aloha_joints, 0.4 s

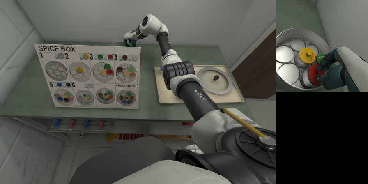R joints 61 18 36 -138 67 126, 707 -237 73, 6 4 -100, 83 55 7, 8, tips 16 34 124, 24 56 125, 6 58 126, -10 42 56, -22 42 51. Torso joints 287. Base. Camera 100 -32 591, 48 -22 -85, -37 -93 3
[1.061, 0.311, 0.623, -2.407, 1.163, 2.195, 0.08, 0.016, 0.034, 0.124, 0.024, 0.056, 0.125, 0.006, 0.058, 0.126, -0.010, 0.042, 0.056, -0.022, 0.042, 0.051, 0.287, 0.000, 0.000, 0.000]

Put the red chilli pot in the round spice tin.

[1.057, 0.306, 0.584, -2.397, 1.125, 2.166, 0.00, 0.016, 0.037, 0.123, 0.024, 0.056, 0.124, 0.006, 0.056, 0.125, -0.011, 0.042, 0.057, -0.021, 0.041, 0.051, 0.287, 0.000, 0.000, 0.000]
